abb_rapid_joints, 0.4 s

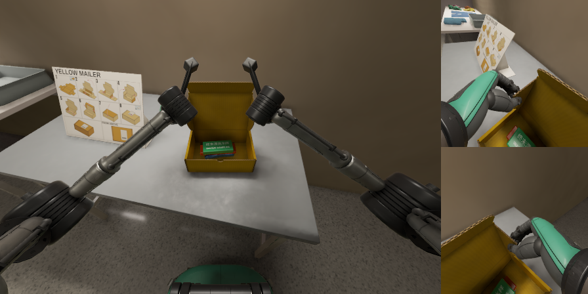R joints 59 32 -52 114 8 -101 125, 594 -120 971, 60 30 -74, 45 -89 0, 0, tips 18 40 124, 23 56 126, 6 52 124, -10 43 56, -22 42 51. L joints 55 28 -47 114 2 -104 121, 592 122 971, 62 -28 -74, -41 -91 0, 0, tips 18 -39 125, 26 -54 127, 6 -50 124, -10 -43 56, -22 -41 51. Torso joints 219. Base. Head 0 38. Camera 152 0 1268, 68 0 -73, 0 -100 0
T_ROB_R: MoveAbsJ [59.4,31.8,-52.3,113.7,7.8,-101.3,124.8], vmax, fine, tool0;
T_ROB_R: g_MoveTo 0.0;
T_ROB_R: Set_thumb [17.5,40.2,124.1];
T_ROB_R: Set_index [23.4,56.1,126.3];
T_ROB_R: Set_middle [6.3,51.8,124.5];
T_ROB_R: Set_ring [-10.0,43.2,55.6];
T_ROB_R: Set_little [-21.8,41.5,50.7];
T_ROB_L: MoveAbsJ [54.6,27.6,-47.1,113.7,1.9,-103.5,121.4], vmax, fine, tool0;
T_ROB_L: g_MoveTo 0.0;
T_ROB_L: Set_thumb [18.0,-39.1,124.6];
T_ROB_L: Set_index [26.1,-54.4,126.5];
T_ROB_L: Set_middle [6.2,-50.3,123.7];
T_ROB_L: Set_ring [-9.9,-42.6,55.7];
T_ROB_L: Set_little [-21.7,-41.4,50.8];
Set_torso [219.1];
Set_base [0.0,0.0,0.0];
Set_head [0.0,38.0];

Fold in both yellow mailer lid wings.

T_ROB_R: MoveAbsJ [58.1,35.3,-50.4,115.0,11.8,-95.0,120.5], vmax, fine, tool0;
T_ROB_R: g_MoveTo 1.6;
T_ROB_R: Set_thumb [15.3,38.5,123.4];
T_ROB_R: Set_index [23.8,57.8,125.4];
T_ROB_R: Set_middle [4.4,55.4,124.3];
T_ROB_R: Set_ring [-10.2,43.5,55.5];
T_ROB_R: Set_little [-21.4,41.5,50.7];
T_ROB_L: MoveAbsJ [53.7,32.0,-45.7,115.4,7.2,-97.3,117.7], vmax, fine, tool0;
T_ROB_L: g_MoveTo 1.8;
T_ROB_L: Set_thumb [15.9,-37.3,123.9];
T_ROB_L: Set_index [24.5,-55.2,126.8];
T_ROB_L: Set_middle [5.5,-55.0,124.3];
T_ROB_L: Set_ring [-10.0,-42.8,55.3];
T_ROB_L: Set_little [-21.4,-41.4,50.8];
